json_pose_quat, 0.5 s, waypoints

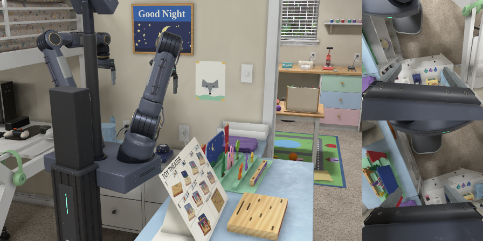R 380 -88 395, 0 0 -100, 0 100 0, 110. L 351 275 410, 0 0 -100, 0 100 0, 110. Base. Camera -1258 -1175 789, 82 50 -27, 52 -86 0
{"right": {"position": [0.380, -0.088, 0.395], "rotation": [0.001, 0.000, -1.000, 0.000], "gripper": 0.110}, "left": {"position": [0.351, 0.275, 0.410], "rotation": [0.001, 0.000, -1.000, 0.001], "gripper": 0.110}, "base": [0.000, 0.000, 0.000]}

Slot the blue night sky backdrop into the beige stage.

{"right": {"position": [0.435, -0.256, 0.285], "rotation": [0.001, 0.061, -0.998, 0.001]}, "left": {"position": [0.351, 0.274, 0.410], "rotation": [0.001, 0.000, -1.000, 0.000]}}
